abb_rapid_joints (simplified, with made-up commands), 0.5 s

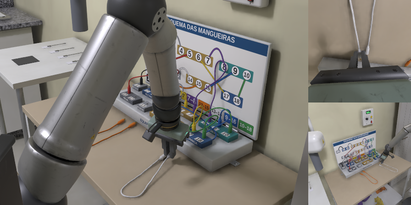R joints 55 30 30 119 -29 22 24, 479 -234 38, 25 -7 -97, 47 88 6, 11. Torso joints 458. Base. Camera -427 -232 639, 90 5 -43, 6 -100 1
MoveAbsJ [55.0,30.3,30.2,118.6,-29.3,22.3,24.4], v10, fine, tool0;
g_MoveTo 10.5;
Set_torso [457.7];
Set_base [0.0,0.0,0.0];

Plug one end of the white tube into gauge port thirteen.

MoveAbsJ [55.5,19.9,39.4,118.3,-27.5,32.2,24.3], v300, fine, tool0;
g_MoveTo 0.3;
Set_base [-0.1,-0.1,0.0];
